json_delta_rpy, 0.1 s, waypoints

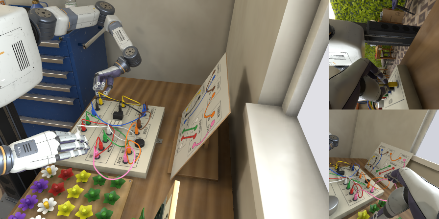R 462 -207 188, 4 56 -83, 67 60 44, 96, tips 15 -12 123, 21 106 124, 4 106 125, -13 107 122, -28 104 102. L 305 205 66, 13 -72 -68, 93 33 -17, 0, tips 12 -39 123, 16 -55 125, 6 -43 70, -10 -41 62, -22 -40 56. Base. Camera 850 -546 661, -26 76 -60, 94 34 2

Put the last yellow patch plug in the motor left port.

{"right": {"position": {"x": 1.3, "y": -0.3, "z": -0.1}, "rotation": {"roll": 0.0, "pitch": 0.1, "yaw": 0.0}, "thumb": {"thumb_x": 0.0, "thumb_y": 0.1, "thumb_z": 0.0}, "index": {"index_x": 0.0, "index_y": -0.1, "index_z": 0.0}, "ring": {"ring_x": 0.0, "ring_y": -0.1, "ring_z": 0.0}}, "left": {"position": {"x": 2.2, "y": -0.5, "z": -2.0}, "rotation": {"roll": 0.0, "pitch": 0.0, "yaw": 0.6}, "grip": 0.04, "thumb": {"thumb_x": 3.0, "thumb_y": 7.8, "thumb_z": 1.9}, "index": {"index_x": -0.9, "index_y": -6.7, "index_z": 0.2}, "middle": {"middle_x": 0.0, "middle_y": -1.0, "middle_z": 2.2}, "ring": {"ring_x": 0.0, "ring_y": 1.0, "ring_z": 2.4}, "little": {"little_x": 0.3, "little_y": -0.1, "little_z": 1.1}}, "base": {"forward": 0.1, "left": 0.1, "turn_left": -0.1}}
